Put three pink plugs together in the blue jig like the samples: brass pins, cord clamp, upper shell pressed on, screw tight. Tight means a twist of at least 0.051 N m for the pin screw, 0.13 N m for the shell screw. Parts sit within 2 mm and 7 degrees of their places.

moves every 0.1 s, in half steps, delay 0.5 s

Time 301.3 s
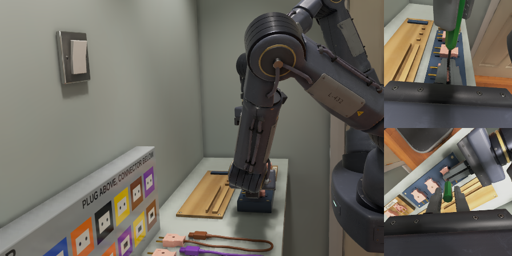C511 R540570510500600500446500416024e595469546 L540592512521540589597500476004e535501421

R502498500500496500500
R502498500500508500500
R502502500500548500500
R502504500500592500500
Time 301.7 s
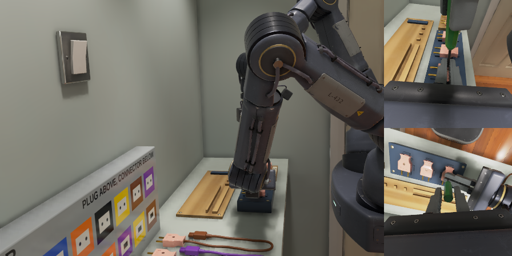C511 R540570510500600500526500403024e593470551 L540592512521540589597500476004e535501421

R502504500500614500500
R502504500498618500500 L502500500
R502504502498622500500e513492468
R502504502498622500500 L502498500
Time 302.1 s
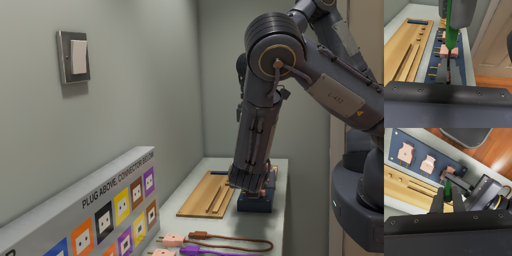C511 R540570511500600500526500403015e593470550 L540592512522539589597500476004e535501421

R502504500500622500500
R502504500500622500500 L502496502
R502504500500620500500
R502504500498620502500e514496460
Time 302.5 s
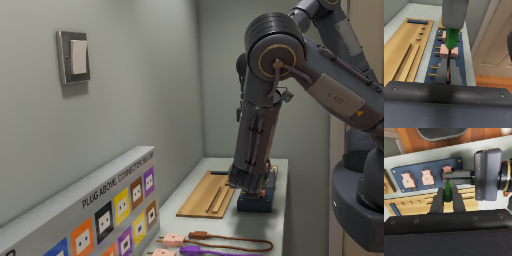C511 R540570511500600500449500414015e596468545 L540592512521540589597500477004e535501421

R502504500498620502500
R502504500500622500500
R502504500500620500500
R502504500498620502500e512502454 L502498500
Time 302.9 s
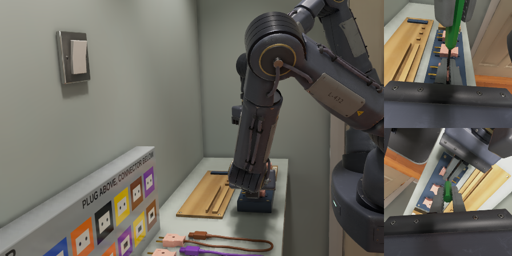C511 R540570511500600500401500484015e598467538 L540592512521540589597500476004e536501421

R502504500498618502500
R502504500500620500500
R500504500500620500500
R502504502498620502500e513510446
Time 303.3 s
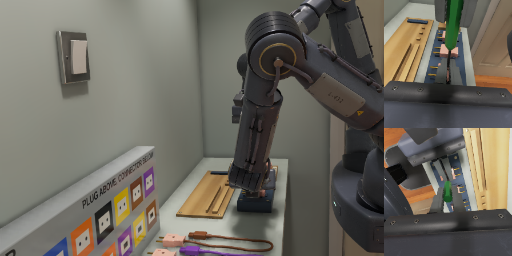C511 R540570510501600500424500565015e601467530 L540592512521540589597500476004e536501421

R502504502498622502500
R502504500500620502500
R500504500500620500500
R502504502500620500500
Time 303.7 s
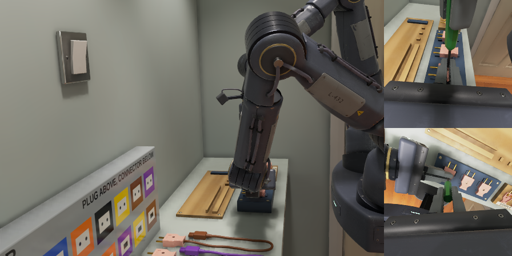C511 R540570510501600500498500600015e604468521 L540592512521540589597500476004e536501421

R502504502500622502500e508526437
R502504502500622502500
R502504502500622500500
R502504502500618500500
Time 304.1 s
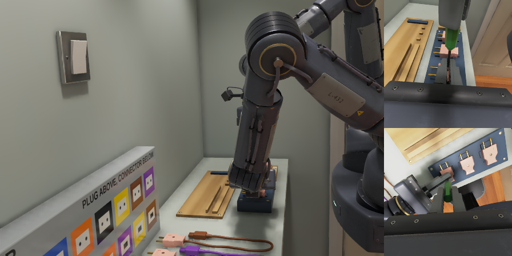C511 R540570510500600500574500567015e606470509 L540592512521540589597500476004e536501421

R502504500500618500500e505542438
R502504500500622500500
R502504500500620500500
R502504502500612500500
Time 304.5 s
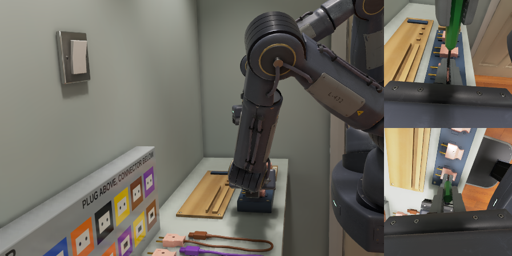C511 R540570510500600500599500486015e608475498 L540592512521540589597500477004e536501421

R502504502500572502500
R502504500500528502500
hold
hold
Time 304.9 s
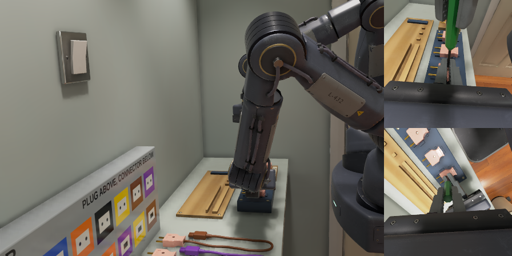C511 R540570510500600500555500416015e609484486 L540592512521540589597500477004e536501421

R502504502500492500500
R502504502500482500510 L502500502
R502504502498486500509
hold
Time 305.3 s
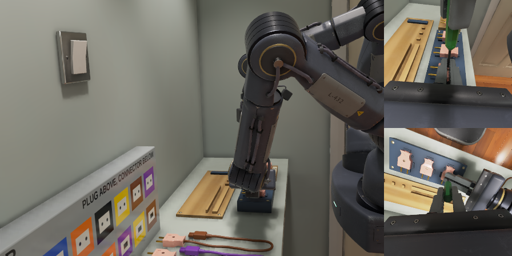C511 R540570510500600500515500401015e609487482 L540592512521540589597500476004e536501421

hold
hold
hold
R502498502500492500500
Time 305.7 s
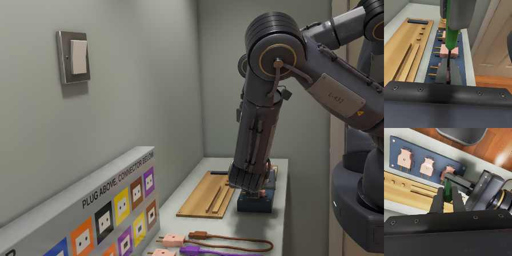C511 R540570510500600500522500403015e609486483 L540592512521540589597500477004e536501421

R502496502500450500500e501486514
R502494502500404500500
R502494502500380500500
R502496502500380500500
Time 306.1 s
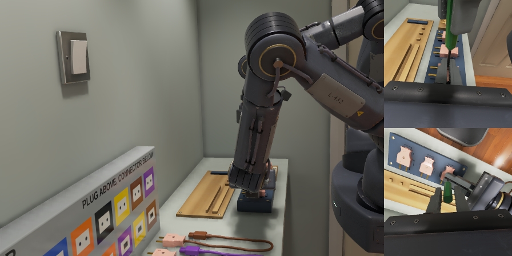C511 R540571510500600500523500403024e609486483 L540592512522540589597500476004e536501421

R502498502500378500500
R502500502500378500500e494468555
R502500502500378500500
R502498502500378500500
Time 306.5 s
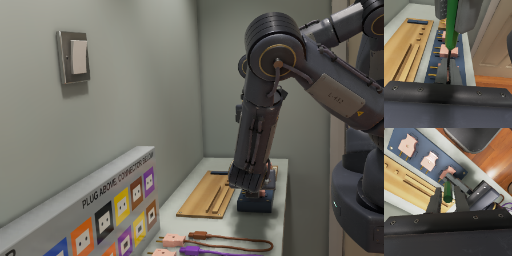C511 R540571510500600500564500423024e609480490 L540592512521540589597500476004e536501421

R502498502500380500500
R502498502500378500500e487482554
R502500502500378500500
R502498500500378500500
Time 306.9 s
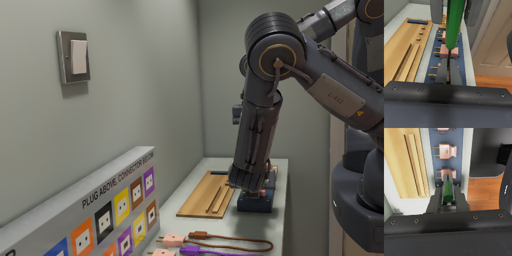C511 R540571510500600500600500503024e608473502 L540592512521540589597500476004e536501421

R502498500500378500500
R502498502500380500500e486494546
R502500502500378500500
R502500502500376500500
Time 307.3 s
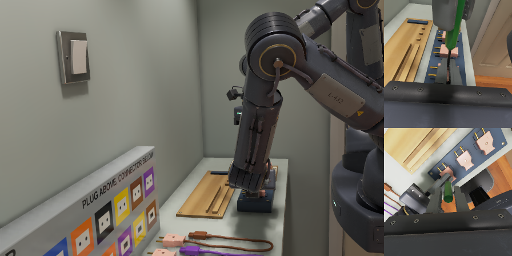C511 R540570510500600500561500579024e606469515 L540592512521540589597500476004e536501421

R502498502500376500500
R502498502500378500500e485502536
R502500500500380500500
R502500500500378500500
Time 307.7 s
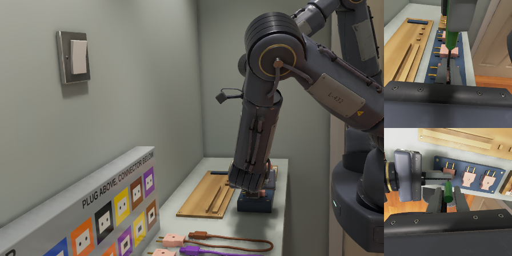C511 R540570510500600500476500597024e603467525 L540592512521540589597500476004e536501421

R502498502500378500500
R502498502500376500500
R502500502500376500500e488506527
R502500502500378500500
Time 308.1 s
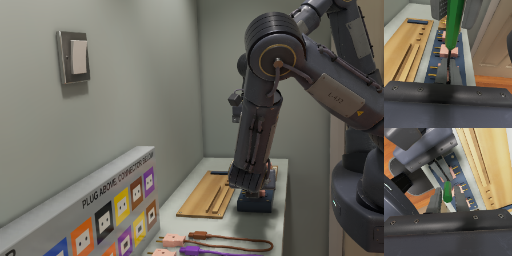C511 R540570510500600500409500542024e600467534 L540592512521540589597500476004e536501421

R502498500500376500500
R502498500500376500500
R502498502500378500500
R502500502500386500476
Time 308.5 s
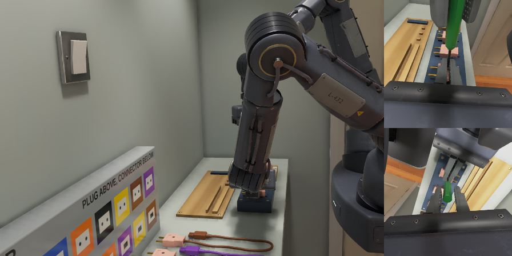C511 R540570510500600500410500456024e597468542 L540592512521540589597500476004e536501421

R502500500500426500500
hold
hold
R502498502
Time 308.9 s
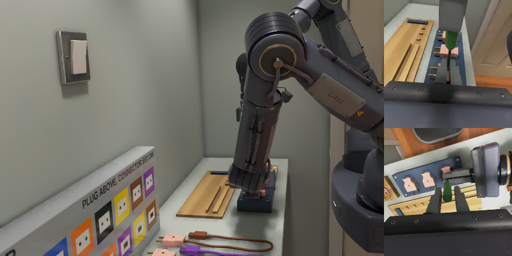C511 R540570510500600500479500402024e594470548 L540592512521540589597500476004e536501421

hold
R502498502498508500500
R502500502500548500500e507494484 L502502500
R502504500500590500500
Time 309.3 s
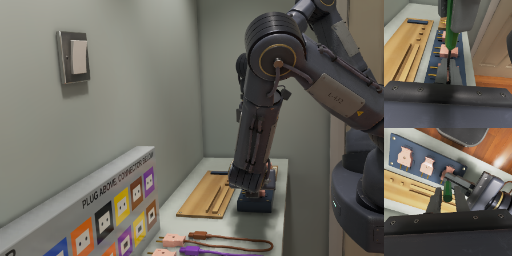C511 R540570510500600500523500403016e593471551 L540592512521540589597500476004e536501421

R502504500500612500500
R502504500500618500500 L502500500500500500510
R502504500500618500500e513492466
R504504499500620500500
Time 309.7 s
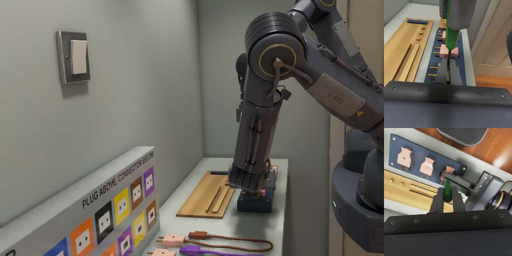C511 R540570511500600500517500401015e594470550 L540592512521540589597500476004e536501421

R504504499500618500500
R502504500500620500500 L502502502
R502504500498620500500 L502504502
R502504500498618500500e512496461 L502504502
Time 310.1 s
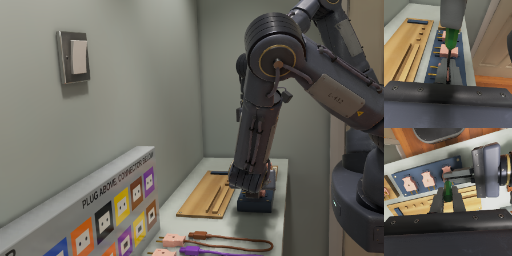C511 R540571511500600500441500420015e596468544 L540592512521539589597500476004e535501421

R504504499498620500500 L502504500
R504504499500618500500 L500504500
R502504500500620500500
R502504500500620500500
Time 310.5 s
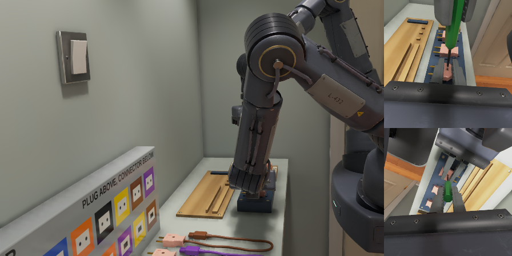C511 R540571511500600501400500492015e599467537 L540593512522540589597500476014e535502421

R502504500498618502500e513504450
R502504500498620502500
R502504500500618502500
R502504500500620500500
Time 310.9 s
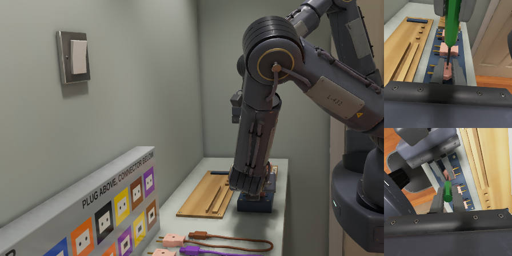C511 R540571511500600500429500571015e601467529 L540593512522539589597500476014e534503421

R502504500500622500500
R502504500500620502500e511518440
R502504500500618502500
R502504502500620502500
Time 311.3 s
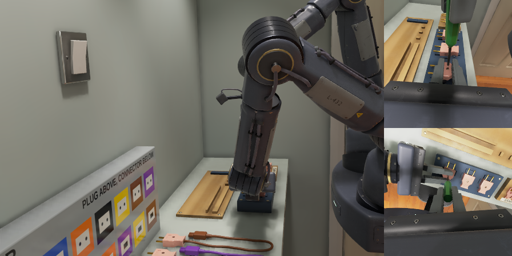C511 R540571511500600500507500600015e604468519 L540593512522539589597500476014e534503421

R502504502498622500500e508528437
R502504502500620500500
R502504500500620500500
R502504500500610502500
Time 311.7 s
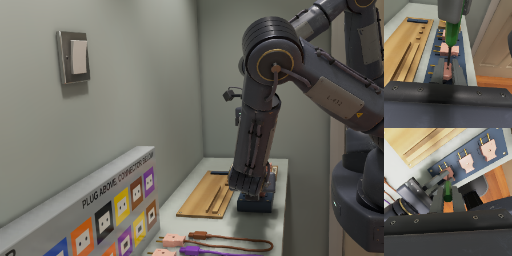C511 R540571510500600500580500560015e607471508 L540593512522539589597500476014e534503421

R502504500500572502500
R502504500500528500500
R502504502500506500500
hold
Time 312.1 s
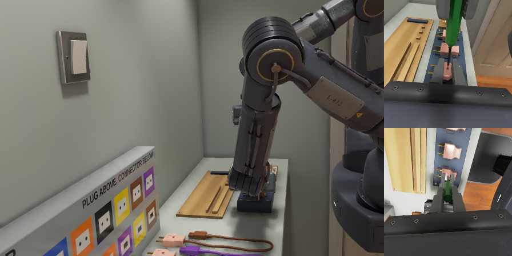C511 R540571510500600500598500478015e608477496 L540593512522539589597500476014e534503421

hold
R502504502500532500500
R502504502498566500500
R502504502500580500500
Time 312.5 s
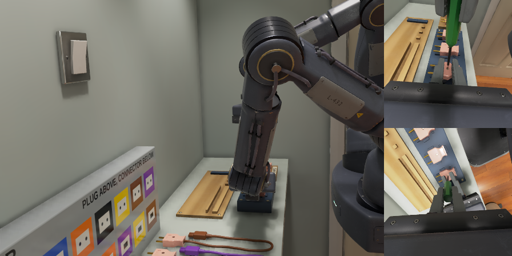C511 R540571510500600500580500440015e609479491 L540593512522539589597500476014e534503421

R502504502500576500500e500534461
R502504502500550500500
hold
hold
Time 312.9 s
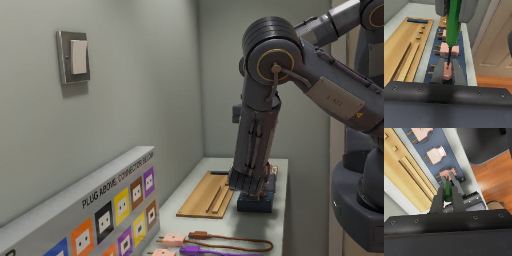C511 R540571510500600500569500428015e609481489 L540593512522539589597500476014e534503421

hold
R502500502500496500500
R502498502500490500500
R502496502500490500500
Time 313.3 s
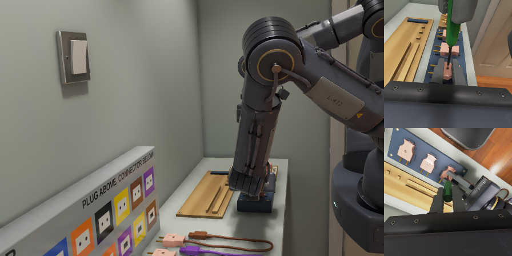C511 R540571510500600500533500406015e609486484 L540593512522539589597500476014e534503421

R502494502500492502500
R502494502500494500500
R504494501500494500500 L504500501498500500522
R502490502500490500500 L502498502
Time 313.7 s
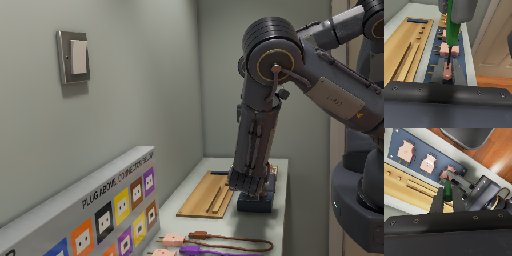C511 R540571510500600500536500407015e609485484 L540593512522539589597500476014e534503421

R502488502498482500500 L502492500498500500516
R503488505492470502500 L501482496
R503490512487456505500 L499474486
R501486514480434511500 L494472464
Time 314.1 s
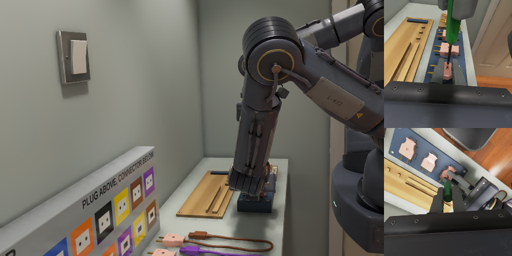C511 R540570510500600500541500409015e609484485 L540593512522539589597500476014e535503421

R497480515477418515500 L489474443
R493474514476408522500e494448604 L482468426498500500500
R488470511476406528500e493456608 L475456417494502501500
R485470505477408534500e493464606 L471440433486502503500
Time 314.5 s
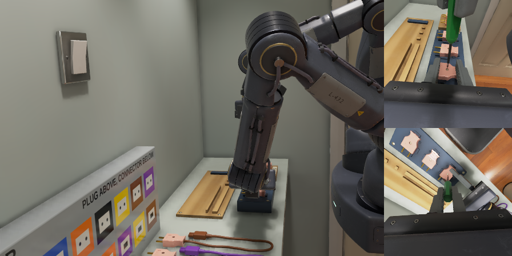C511 R540567511499600495560497420015e610479491 L540590511521540589597500476030e537499420

R482470504478410538500e492476600 L468428456477502505500
R482470504479412542500e490484594 L467420481469502507500
R482472504480414548500e489492587 L467418501467500507500
R485478505481416553500e489498578 L475424526469500509500
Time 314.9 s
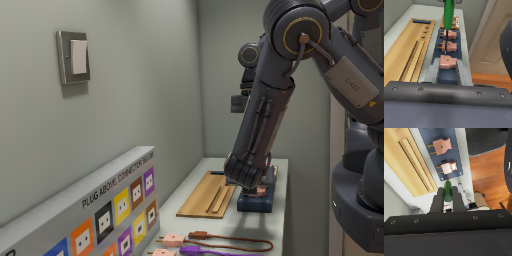C511 R538563514493597475596500472015e609468513 L536583496521542588597500476030e547490415

R487486505484418557500 L485434544473500508500
R490494508485422563500 L500450566482500504500
R494502510485428563500 L511468575492500502500
R498506509489444552500 L515484566
